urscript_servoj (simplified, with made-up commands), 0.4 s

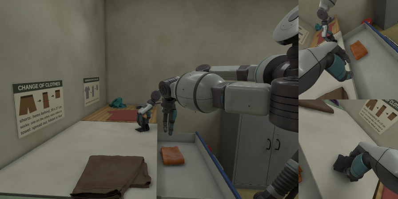R joints -65 133 57 67 127 -28 -33, 885 -380 880, 1 1 -100, 84 54 1, 8, tips 23 39 153, 31 68 155, 5 67 155. L joints 102 39 -84 96 -83 63 150, 710 44 994, -1 11 -99, -12 99 11, 36, tips 21 -30 153, 30 -86 155, 6 -87 154. Torso joints 488. Base. Camera 769 880 1291, 6 -98 -16, -100 -6 2
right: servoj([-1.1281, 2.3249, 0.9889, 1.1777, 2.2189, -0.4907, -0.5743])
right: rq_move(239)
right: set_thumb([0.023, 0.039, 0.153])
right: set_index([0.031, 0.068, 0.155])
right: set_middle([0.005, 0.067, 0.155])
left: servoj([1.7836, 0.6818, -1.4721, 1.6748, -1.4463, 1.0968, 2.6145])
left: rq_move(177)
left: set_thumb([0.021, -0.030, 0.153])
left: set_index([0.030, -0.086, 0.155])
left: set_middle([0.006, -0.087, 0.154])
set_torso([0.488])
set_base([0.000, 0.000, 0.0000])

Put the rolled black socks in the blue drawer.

right: servoj([-1.0499, 2.2855, 0.9814, 1.2513, 2.1931, -0.5394, -0.5654])
right: rq_move(255)
right: set_thumb([0.026, 0.077, 0.138])
right: set_index([0.028, 0.042, 0.143])
right: set_middle([0.007, 0.054, 0.149])
left: set_index([0.030, -0.087, 0.154])
set_base([0.000, 0.000, 0.0001])
